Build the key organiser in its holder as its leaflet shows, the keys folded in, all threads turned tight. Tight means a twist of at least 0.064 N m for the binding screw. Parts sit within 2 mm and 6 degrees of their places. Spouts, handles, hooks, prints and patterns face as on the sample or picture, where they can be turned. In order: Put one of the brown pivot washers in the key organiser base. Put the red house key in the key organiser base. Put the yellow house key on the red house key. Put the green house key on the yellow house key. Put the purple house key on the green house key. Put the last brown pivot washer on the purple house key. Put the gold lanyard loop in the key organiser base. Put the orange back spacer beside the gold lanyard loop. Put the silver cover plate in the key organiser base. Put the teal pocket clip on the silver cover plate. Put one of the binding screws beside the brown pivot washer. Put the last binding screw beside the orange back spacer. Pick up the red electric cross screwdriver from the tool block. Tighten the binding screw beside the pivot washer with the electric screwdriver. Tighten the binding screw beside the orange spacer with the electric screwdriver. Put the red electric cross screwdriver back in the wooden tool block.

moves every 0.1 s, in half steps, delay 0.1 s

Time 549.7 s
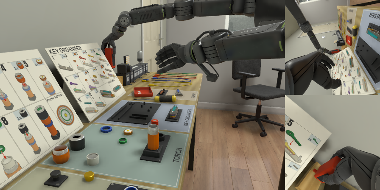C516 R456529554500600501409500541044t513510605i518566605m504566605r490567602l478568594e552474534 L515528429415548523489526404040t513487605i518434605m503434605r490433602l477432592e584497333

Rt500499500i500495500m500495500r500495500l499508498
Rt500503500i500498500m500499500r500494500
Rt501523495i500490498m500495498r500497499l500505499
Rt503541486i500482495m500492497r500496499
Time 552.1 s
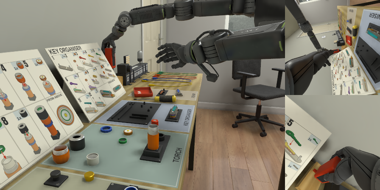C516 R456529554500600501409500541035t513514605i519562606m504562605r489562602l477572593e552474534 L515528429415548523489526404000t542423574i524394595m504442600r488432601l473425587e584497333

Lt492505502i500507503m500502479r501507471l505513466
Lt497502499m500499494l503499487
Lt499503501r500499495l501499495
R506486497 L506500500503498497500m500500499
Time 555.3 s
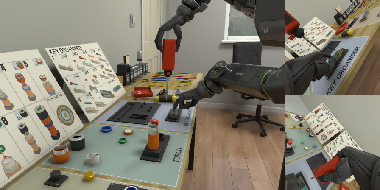C516 R525516444498600501400498494035t513514605i514562605m503562605r489562602l477572593e551440513 L539571440486598511579518442000t527435579i524405601m505466554r492469549l481468546e585522350

R516522473 L503508500i500502501
R507518490
R503510497t503546479i500473490
hold
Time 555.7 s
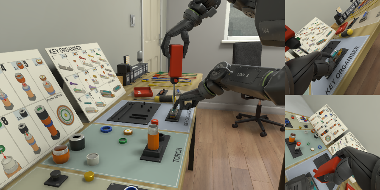C516 R528519439499600501400499494035t511514604i518562605m504562606r490563602l477572593e549441508 L539572440485598512579519442000t527435579i525404600m505466554r492469549l481468546e586522350

Li499505502
Ri496475491r500492498 Li499505503
Li499506503
Rt506547478 Li500507503
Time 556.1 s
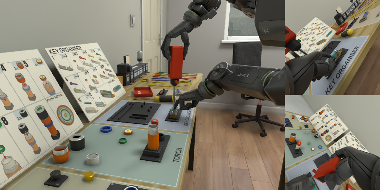C516 R528520439499600501400499494035t510513604i521561605m504562606r490563602l477572593e549441508 L539572440485598512579519442000t527435579i524404600m505466554r492469549l481468546e586523349

Li499509504
R500498503t507546478 Li499509504
R499500504 Li499510504
hold
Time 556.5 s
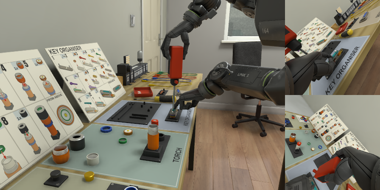C516 R528520439499600501400499494036t511514604i519561605m504562606r490563602l477572593e549441508 L539572440485598512579519442000t527435579i524405601m505466554r492469549l481468546e586523349

hold
R500498503
Rt507546478 Li500509503
hold
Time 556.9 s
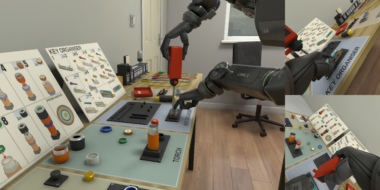C516 R527520439499600501400499494036t511514604i519561605m504562606r490563602l477572593e549441508 L539571440485598512579519442000t527435579i524406602m505466554r492469549l481468546e586523349

Li500510502
R503498503
R504500504i498473490
R506504506
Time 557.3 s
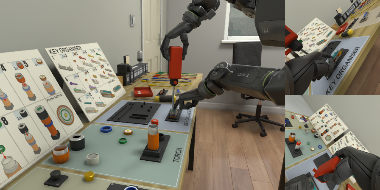C516 R527521440499600501400499494036t513514605i519561605m504562606r490562602l477572593e549441508 L539572440485598512579519442000t527435579i525406601m505466554r492469549l481468546e586523349

R504506504
R504508501 Li499510503
R503506500
R503504500
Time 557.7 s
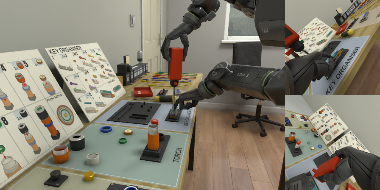C516 R528522440499600501400499494036t513513605i522561605m504562606r490562602l477572593e549442508 L539572440485598512579519442000t527435579i525406601m505466554r492469549l481468546e586523350

R501502501 Li499509503
R501502501t506547478 Li499509504
hold
Li499511504
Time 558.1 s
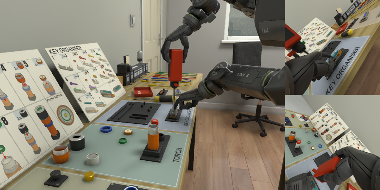C516 R528523440499600501400499494036t514513605i522561605m504562606r490562602l477572593e548443508 L539572440485598512579519442000t527435579i525406601m505466554r492469549l481468546e586523349

Li499512504
hold
Li498512504
Li498513504
R500494500503500500500
R499488499504500499500
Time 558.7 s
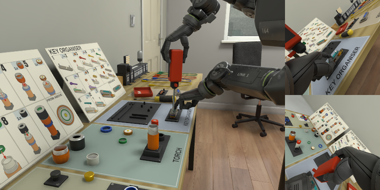C516 R528523440499600501400499494036t514513605i522561605m504562605r490562602l477572593e548443508 L539571440485598512579519442000t527435579i524407602m505466554r492469549l481468546e586523349

R497486497
hold
R500494500501500499500i495472489
Li499513503
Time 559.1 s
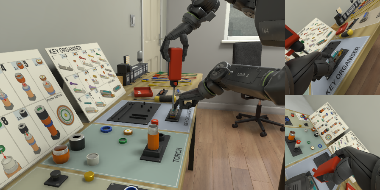C516 R527522440500600503400500494035t514513605i523561605m504562605r490562602l477572593e549442508 L539571440485598512579519442000t527435579i524407602m505466554r492469549l481468546e586523349

hold
Li499513503
Rt506548477i492472488
Li499513504
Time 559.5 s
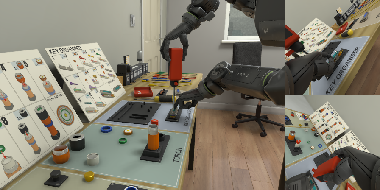C516 R527522440500600503400500494035t514513605i525560605m505561605r491562602l477572593e549442508 L539571440485598512579520442000t527435579i524408601m505466554r492469549l481468546e586523349

Li499514504
Ri500473490
Li499513504
Rt500546478
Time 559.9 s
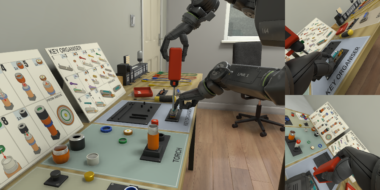C516 R527522440500600503400500494034t521515604i512562605m502560605r490557601l477572593e549442508 L539571440485598512579520442000t527435579i524408602m505466554r492469549l481468546e586523349

Rt497545479
R500498503
R497500506t495545478m502486494
hold
